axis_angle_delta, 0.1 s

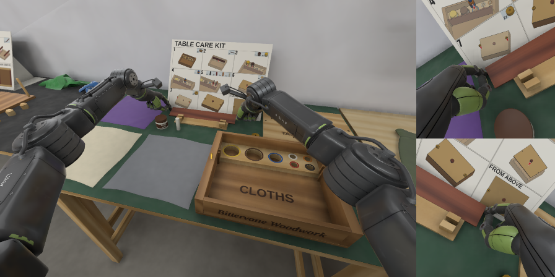R 698 28 13, -1 16 -99, 100 0 -1, 0, tips 32 78 94, 28 110 122, 5 40 64, -10 38 59, -22 38 54. L 701 362 12, 0 -16 -99, -100 1 0, 0, tips 33 -78 95, 28 -109 122, 6 -40 64, -10 -38 59, -22 -38 54. Base. Camera 107 21 414, 76 17 -63, 22 -97 0

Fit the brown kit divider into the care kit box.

right position: 0.0 0.1 0.0; thumb: 0.0 0.1 0.1; index: 0.0 0.0 0.0; middle: 0.0 0.0 0.0; ring: 0.0 0.0 0.0; little: 0.0 0.0 0.0
left position: 0.0 -0.1 -0.1; thumb: 0.0 0.0 0.0; index: 0.0 0.0 0.0; middle: 0.0 0.0 0.0; ring: 0.0 0.0 0.0; little: 0.0 0.0 0.0
base: 0.0 0.0 0.0
